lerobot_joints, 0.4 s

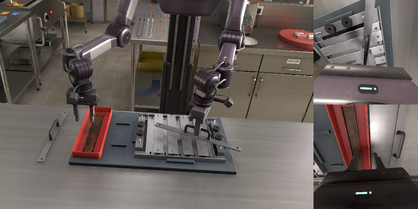R joints 19 12 26 67 -68 -88 39, 496 -385 81, 0 0 -100, 1 -100 0, 44. L joints 30 -7 -14 58 -37 -89 121, 558 44 100, 0 0 -100, 93 -37 0, 9. Torso joints 905. Base. Camera 1433 -131 739, -85 2 -52, -2 100 7
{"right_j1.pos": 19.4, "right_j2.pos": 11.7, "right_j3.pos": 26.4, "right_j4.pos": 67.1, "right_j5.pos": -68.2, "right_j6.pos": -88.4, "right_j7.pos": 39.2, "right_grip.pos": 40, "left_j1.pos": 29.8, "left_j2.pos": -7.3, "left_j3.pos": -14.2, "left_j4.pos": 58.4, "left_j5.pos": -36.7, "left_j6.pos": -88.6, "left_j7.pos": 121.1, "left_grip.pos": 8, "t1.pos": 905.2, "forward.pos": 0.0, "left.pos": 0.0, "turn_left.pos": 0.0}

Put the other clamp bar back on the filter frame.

{"right_j1.pos": 25.3, "right_j2.pos": 25.7, "right_j3.pos": 23.4, "right_j4.pos": 50.4, "right_j5.pos": -61.1, "right_j6.pos": -77.4, "right_j7.pos": 27.7, "right_grip.pos": 40, "left_j1.pos": 35.8, "left_j2.pos": -12.3, "left_j3.pos": -19.2, "left_j4.pos": 48.4, "left_j5.pos": -21.7, "left_j6.pos": -85.4, "left_j7.pos": 131.3, "left_grip.pos": 0, "t1.pos": 905.3, "forward.pos": -0.1, "left.pos": -0.1, "turn_left.pos": 0.0}
